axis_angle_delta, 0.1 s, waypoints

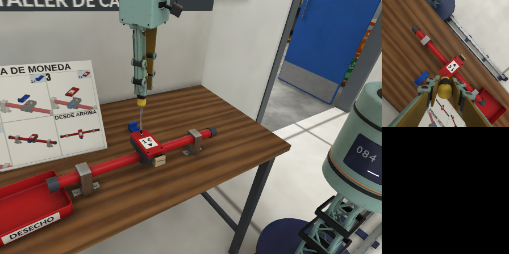R 659 -462 1105, 1 0 -100, 78 63 1, 32. Base. Camera 980 128 1420, -55 -63 -55, -80 59 12

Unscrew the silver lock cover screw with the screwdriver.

position: 0.0 -0.2 -0.6; rotation: 0.00 0.02 1.00 21.0; gripper: 0.0
base: 0.0 0.0 0.0
